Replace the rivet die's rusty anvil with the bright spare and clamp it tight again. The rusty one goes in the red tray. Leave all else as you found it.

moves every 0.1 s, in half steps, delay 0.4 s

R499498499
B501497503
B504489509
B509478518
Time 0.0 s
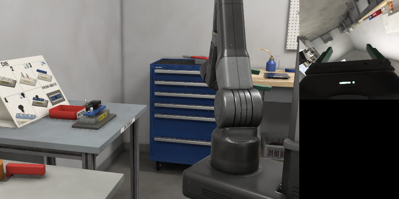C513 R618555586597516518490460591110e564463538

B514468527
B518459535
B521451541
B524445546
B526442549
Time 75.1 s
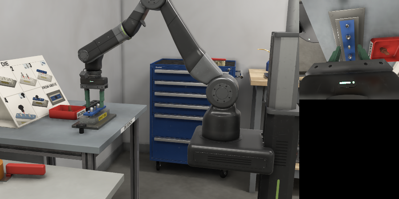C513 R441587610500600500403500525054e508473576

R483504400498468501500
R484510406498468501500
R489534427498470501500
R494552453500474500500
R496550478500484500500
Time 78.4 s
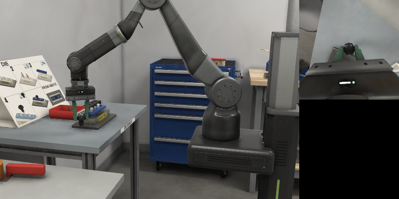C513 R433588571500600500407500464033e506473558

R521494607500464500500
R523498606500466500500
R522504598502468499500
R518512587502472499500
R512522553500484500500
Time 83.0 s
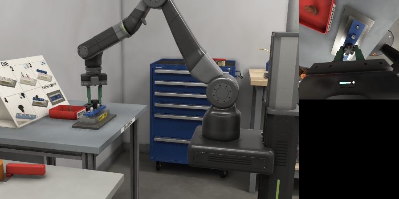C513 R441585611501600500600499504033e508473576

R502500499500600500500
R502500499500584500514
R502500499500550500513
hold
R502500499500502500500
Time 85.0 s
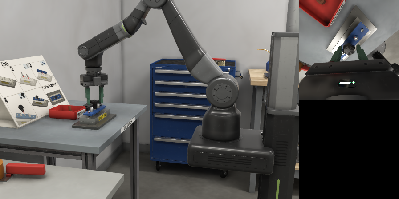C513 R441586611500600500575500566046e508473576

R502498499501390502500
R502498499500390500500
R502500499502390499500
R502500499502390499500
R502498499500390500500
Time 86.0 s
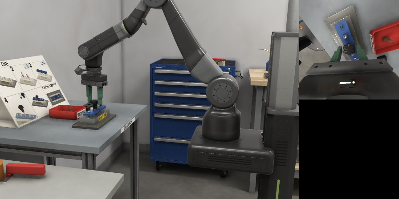C513 R441586611500600500406500533046e508473576

R502500499500400500500
R502498499500414500500
R502498499501450502500
R502498499501484502500
R502498499500498500500
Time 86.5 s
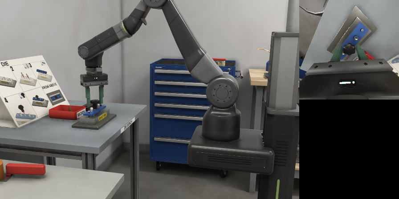C513 R441586611500600500422500438046e508473576

R502498499500500500478
hold
hold
hold
hold
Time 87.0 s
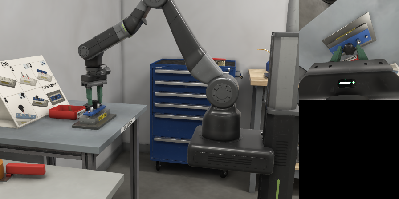C513 R441586611500600500438500422046e508473576

hold
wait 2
R502500499500536500500
R503500501500574500500
R503500501500594500500
R503500501500604500500
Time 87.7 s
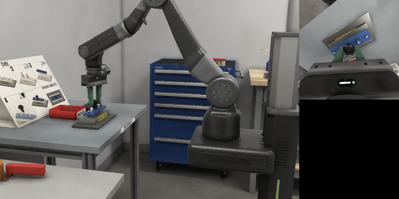C513 R441586610500600500438500422033e509473576

R503500501500610500500
R503500501500610500500
R503500501500610500500
R503500501500610500500
R503500501500610500500
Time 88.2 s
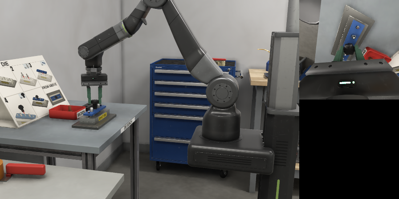C513 R441586610500600500400500498033e508473576

R503500501500610500500
R503500501500610500500
R504500501500612500500
R504500501501612502500
R504500501500610500500
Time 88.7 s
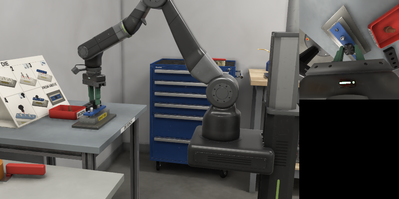C513 R441586611500600500447500585033e508473576

R504500501500610500500
R504500501500610500500
R504500499500610500500
R504500499500610500500
R504500499500610500500
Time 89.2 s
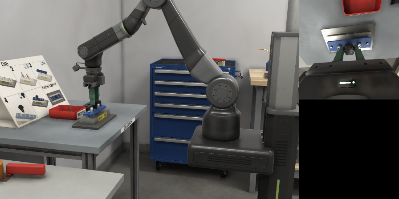C513 R441586611500600500547500588033e508473576

R504500499500610500500
R504500499500610500500
R504500499500612500500
R502500499500612500500
R502500499500608500500
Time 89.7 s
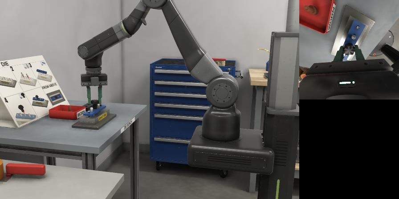C513 R441586611500600500600500504033e508473576

R502500499500600500500
R502500499500584500515
R502500499500550500513
R502500499500518500500
hold
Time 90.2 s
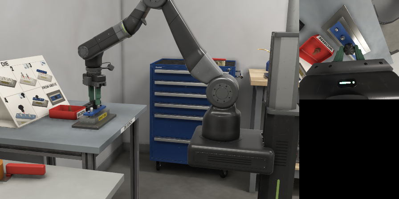C513 R441586611500600500563500423033e508473576

hold
hold
R502498499500494500500
R502498499500464500500
R502498499500430500500
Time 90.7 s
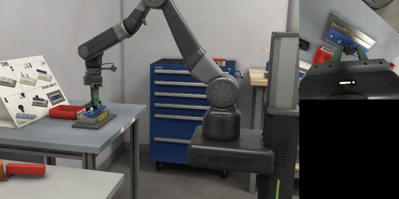C513 R441586611500600499536499407046e508473576

R502498499500406500500
R502498499500396500500
R502498499501392502500
R502500499500390500500
R502498499500390500500
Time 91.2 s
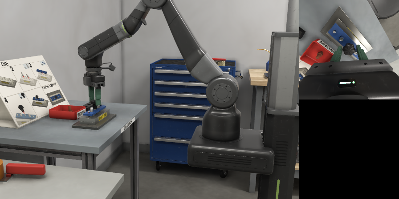C513 R441586611500600499567499426046e508473577

R500498500500390500500
R502498499500390500500
R502500499500390500500
R502500499500390500500
R502498499500390500500
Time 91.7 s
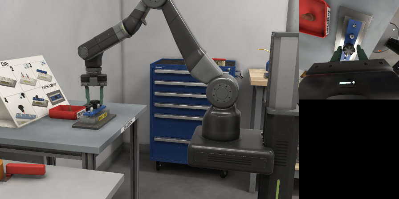C513 R441586611500600500596500529046e508473576

R502498499500390500500
R502498499500390500500
R502498499500390500500
R502498499500390500500
R502498499500390500500
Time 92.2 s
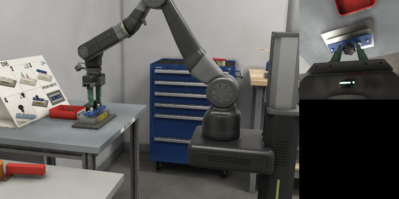C513 R441586611500600500523500597046e508473576

R502500499501390502500
R502500499501390502500
R502498499500390500500
R502498499502390499500
R502500499500390500500
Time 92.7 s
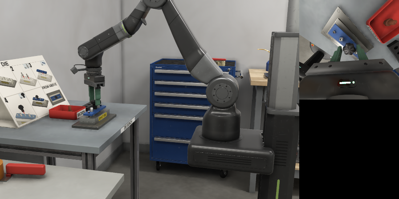C513 R441586611500600500435500576046e508473576

R502498499500390500500
R503498501500390500500
R502498499500400500500
R502498499500416500500
R502498499501450502500
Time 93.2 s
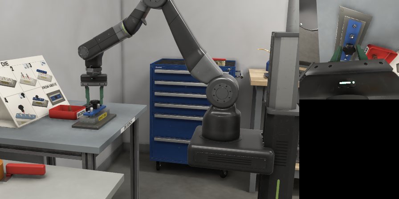C513 R441586611500600500404500472046e508473576

R502498499501482502500
hold
R502500499500500500478
hold
hold
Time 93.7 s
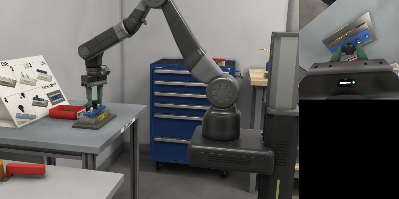C513 R441586611499600500438500422046e508473576

hold
hold
hold
hold
hold
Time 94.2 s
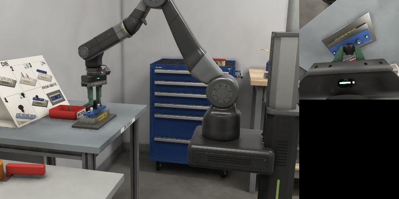C513 R441586611500600500438500422033e508473576

R502498499500536500500
R502498499500574500500
R502498499500596500500
R502498499500606500500
R503498501500610500500
R503498501500610500500
R503498501500610500500
R503498501500610500500
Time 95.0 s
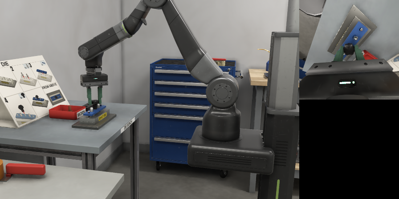C513 R441586611500600500403500477033e508473576

R503498501500610500500
R503498501500610500500
R503498501500610500500
R503498501500610500500
R502498499501610502500
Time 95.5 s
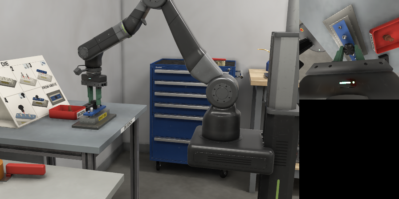C513 R441586611500600500431500572033e508473576

R502498499501610502500
R503498501500612500500
R503498501500612500500
R504498501500610500500
R504498499500610500500
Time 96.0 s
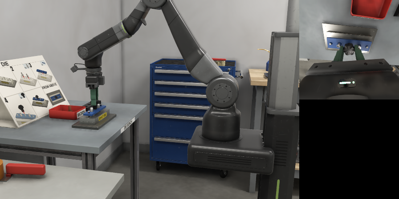C513 R441586611500600500527500596033e508473576

R502498499500610500500
R502498499500610500500
R502498499500610500500
R502498499500610500500
R502498499500610500500
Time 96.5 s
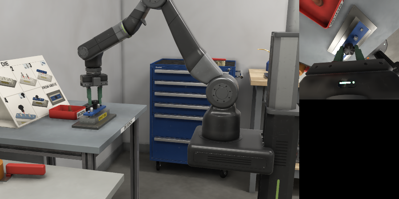C513 R441586611500600500597500524033e508473577

R502500499500608500500
R502500499500600500500
R502500499500586500514
R502498499500552500513
hold
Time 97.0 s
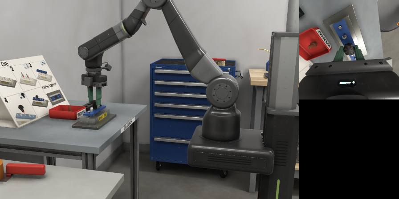C513 R441586611500600499571500429033e508473577

hold
hold
hold
R502500499500494500500
R502500499500464500500
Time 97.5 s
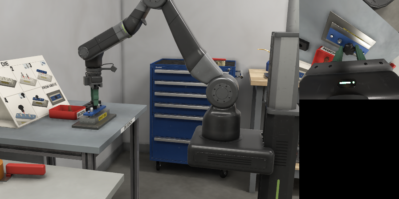C513 R441586611500600500536500407046e508473576

R502498499500430500500
R502498499500408500500
R502498499500396500500
R502498499500390500500
R502498499500390500500
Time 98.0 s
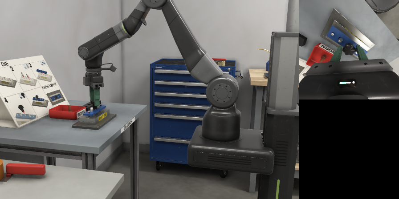C513 R441586611500600499553500415046e508473577

R502500499500390500500
R502500499500390500500
R502498499500390500500
R502498499500390500500
R502498499500390500500
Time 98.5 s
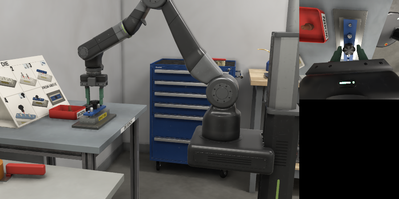C513 R441586611501600500600499509046e508473576

R502498499500390500500
R502498499500390500500
R503500501500390500500
R503500501500390500500
R502498499500390500500
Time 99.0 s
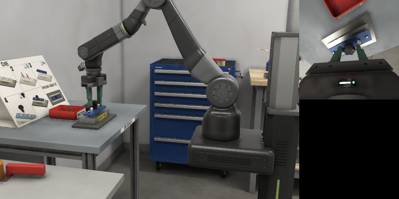C513 R441586611501600500542500591046e508473576

R502498499500390500500
R502498499500390500500
R502498499500390500500
R502498499501390502500
R502498499501390502500
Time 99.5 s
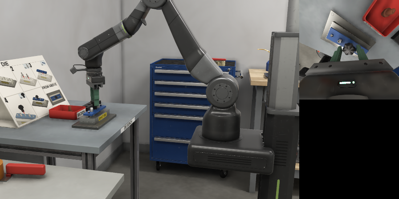C513 R441586611500600500443500582046e508473576

R502498499500390500500
R502500499500390500500
R502500499500392500500
R502498499500400500500
R502498499500414500500
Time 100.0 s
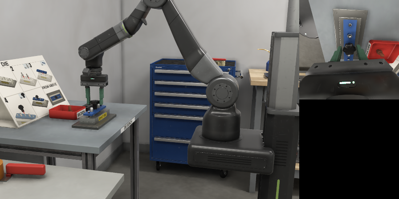C513 R441586611500600500400500492046e508473576

R502498499500450500500
R502498499500484500500
hold
R502500499500500500478
hold
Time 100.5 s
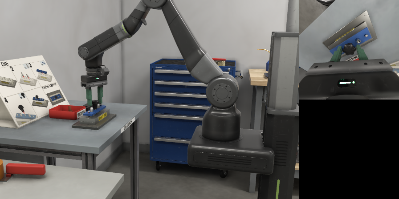C513 R441586611500600500435500424046e508473576

hold
hold
hold
hold
hold
hold
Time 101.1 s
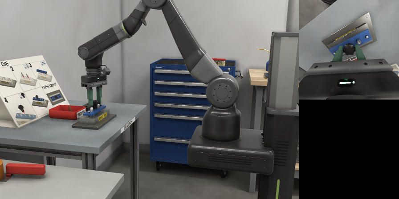C513 R441586610500600500438500422034e508473576

R502498499501536502500
R502498499501574502500
R503498501500596500500
R503498501500604500500
R503498501500608500500
R503498501500610500500
R503498501500610500500
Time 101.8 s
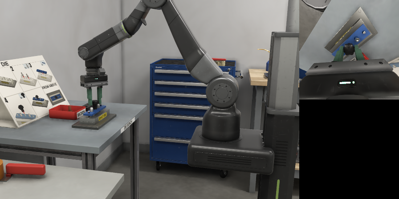C513 R441586610500600500409500458033e508473576

R503498501500610500500
R503498501500612500500
R503498501500612500500
R503498501500610500500
R504498501500610500500
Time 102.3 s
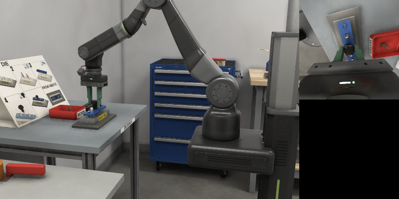C513 R441587611500600500417500556033e508473576

R504498501500610500500
R504498501500610500500
R504498501500610500500
R504498499500610500500
R504498499500610500500
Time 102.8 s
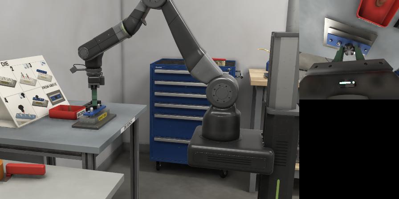C513 R441587611500600500497500600033e508473576

R504498499500610500500
R504498499500610500500
R504498499500610500500
R504498499500610500500
R502498499498612501500
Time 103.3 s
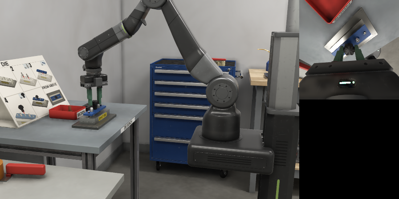C513 R441587611500600500590500544033e508473576

R502498499498612501500
R502498499500608500500
R502498499500600500500
R502498499500584500515
R502498499500550500513
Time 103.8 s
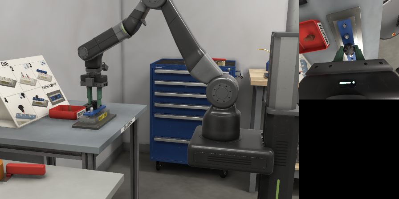C513 R441587611500600500583500444033e508473576

hold
hold
R502498499501494502500
R502498499501464502500
R502498499500430500500
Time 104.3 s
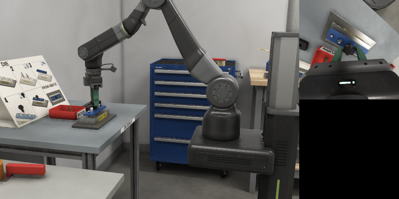C513 R441587611500600500537500407046e508473577

R502500499499408498500
R502500499500396500500
R502498499500390500500
R502498499500390500500
R502500499500390500500
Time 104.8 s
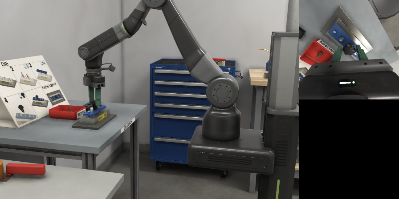C513 R441587611500600500574500433046e508473577

R502500499500390500500
R502498499500390500500
R502498499500390500500
R502498499500390500500
R502498499500390500500
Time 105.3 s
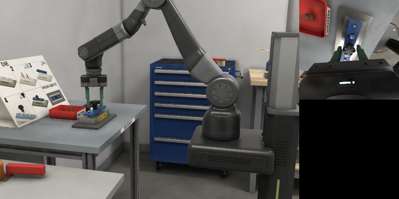C513 R441587611500600500598500519046e508473576

R502498499500390500500
R502498499500390500500
R502498499500390500500
R502498499500390500500
R502498499500390500500
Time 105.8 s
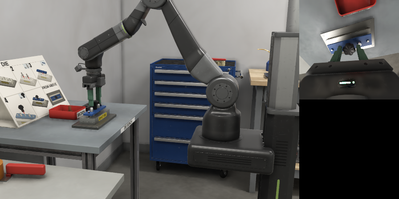C513 R441587611500600500523500597046e508473576

R502500499501390502500
R502500499501390502500
R503498501502390499500
R502498499502390499500
R502498499500390500500
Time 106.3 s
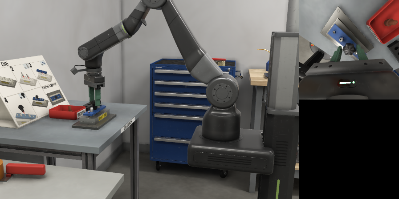C513 R441587611500600500427500569046e508473576

R502498499500390500500
R502498499500392500500
R502500499500400500500
R502500499500416500500
R502498499500450500500
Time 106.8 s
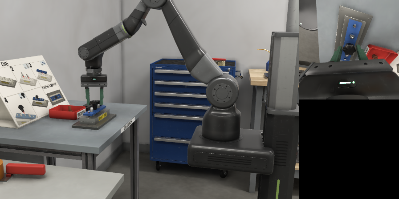C513 R441587611500600500402500482046e508473576

R502498499500482500500
hold
R502498499500500500478
hold
hold
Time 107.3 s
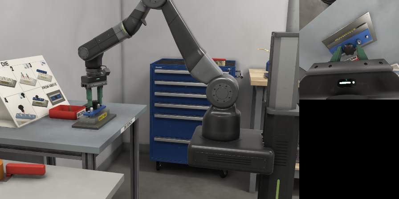C513 R441587611500600500438500422046e508473576

hold
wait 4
R502500499500530500500
R502500499501560502500
R502500499501584502500
R503500501501598502500
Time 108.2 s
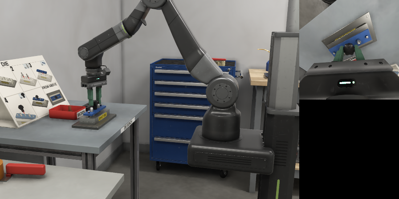C513 R441587611500600500438500422033e508473576

R503500501501604502500
R503500501501604502500
R503500501501606502500
R503500501501606502500
R503500501500606500500
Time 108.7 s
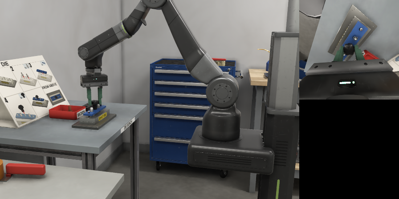C513 R441587611500600500405500469033e508473576

R503500501500604500500
R503500501500604500500
R503500501500606500500
R503500501500606500500
R504500501500606500500
